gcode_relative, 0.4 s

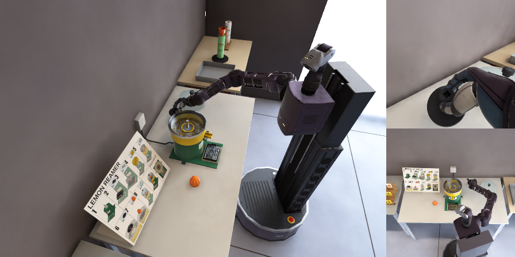R 658 -334 841, 62 15 -77, 24 -97 0, 26, tips 13 18 105, 20 57 106, 5 57 105, -9 35 48, -18 35 43. Base. Camera 600 804 1823, -3 -70 -72, -100 6 -2

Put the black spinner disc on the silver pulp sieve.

G91 G1 X-7.6 Y27.8 Z64.7 A0.0 B0.0 C16.1 S11.7
M100 (ring) 0.2 0.9 -0.9
